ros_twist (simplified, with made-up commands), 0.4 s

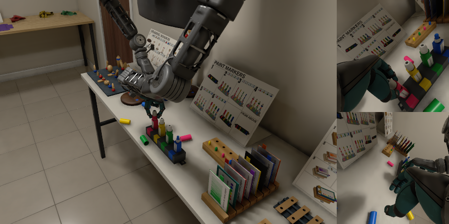R -80 -270 961, 0 0 -100, 26 96 0, 40, tips 15 19 124, 24 74 125, 6 75 125, -10 40 66. L 47 -77 914, 0 0 -100, 88 -48 0, 19, tips 15 -29 124, 24 -62 126, 6 -63 125, -11 -43 56. Base. Camera 683 706 1585, -57 -62 -54, -74 67 1

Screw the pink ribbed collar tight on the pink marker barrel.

right_twist: {linear: {x: 0.000, y: 0.000, z: 0.000}, angular: {x: 0.00, y: 0.00, z: 0.00}}
right_gripper: {position: 0.041}
right_thumb: {thumb_x: 0.000, thumb_y: 0.000, thumb_z: 0.000}
right_index: {index_x: 0.000, index_y: 0.000, index_z: 0.000}
right_middle: {middle_x: 0.000, middle_y: 0.000, middle_z: 0.000}
right_ring: {ring_x: 0.000, ring_y: 0.000, ring_z: 0.000}
left_twist: {linear: {x: 0.000, y: 0.001, z: 0.005}, angular: {x: -0.02, y: 0.00, z: 0.65}}
left_gripper: {position: 0.034}
left_thumb: {thumb_x: 0.000, thumb_y: 0.031, thumb_z: 0.003}
left_index: {index_x: 0.001, index_y: -0.031, index_z: 0.000}
left_middle: {middle_x: 0.001, middle_y: -0.026, middle_z: 0.002}
left_ring: {ring_x: 0.000, ring_y: 0.003, ring_z: 0.009}
cmd_vel: {linear: {x: 0.000, y: 0.000}, angular: {z: 0.000}}
